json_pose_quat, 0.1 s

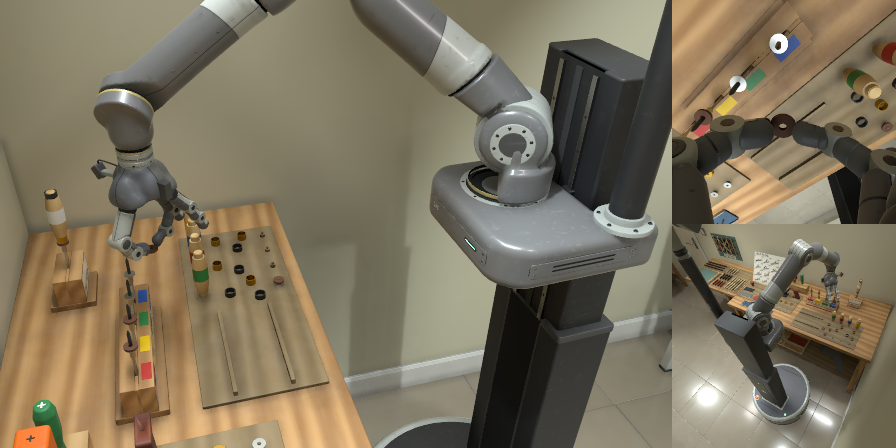R 653 -193 1061, 0 0 -100, -72 -69 0, 15, tips 0 -21 158, 30 110 168, 0 17 160, -30 110 168. Base. Camera 631 819 1721, -26 -80 -54, -95 31 1
{"arm": {"position": [0.653, -0.193, 1.061], "rotation": [0.001, 0.919, -0.394, 0.000], "gripper": 0.015, "thumb": [0.000, -0.021, 0.158], "index": [0.030, 0.110, 0.168], "middle": [0.000, 0.017, 0.160], "ring": [-0.030, 0.110, 0.168]}, "base": [0.000, 0.000, 0.000]}

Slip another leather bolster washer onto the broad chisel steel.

{"arm": {"position": [0.680, -0.164, 1.050], "rotation": [-0.003, 0.919, -0.395, 0.003], "gripper": 0.000, "thumb": [0.000, -0.018, 0.157], "index": [0.030, 0.110, 0.167], "middle": [0.000, 0.014, 0.159], "ring": [-0.030, 0.111, 0.168]}, "base": [0.000, 0.000, -0.001]}
